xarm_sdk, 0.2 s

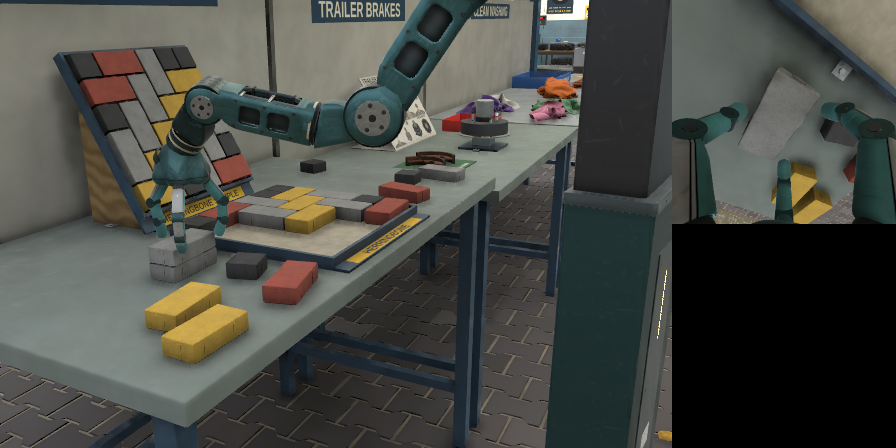R 542 213 70, 0 0 -100, -99 -16 0, 97, tips 0 -57 153, 49 28 153, -49 28 152. Base. Camera -312 928 414, 57 -77 -29, -81 -59 -2
arm.set_servo_cartesian([541.6, 213.4, 70.2, 179.9, 0.1, -80.5])
arm.set_gripper_position(555)
arm.move_thumb(0.0, -56.5, 152.7)
arm.move_index(49.1, 28.4, 152.6)
arm.move_middle(-48.9, 28.2, 152.4)
base.move(0.0, 0.0, 0.0)

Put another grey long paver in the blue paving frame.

arm.set_servo_cartesian([541.6, 213.4, 58.1, 179.9, 0.1, -80.6])
arm.set_gripper_position(433)
arm.move_thumb(0.0, -46.1, 152.7)
arm.move_index(38.8, 22.2, 152.6)
arm.move_middle(-37.7, 22.1, 152.4)
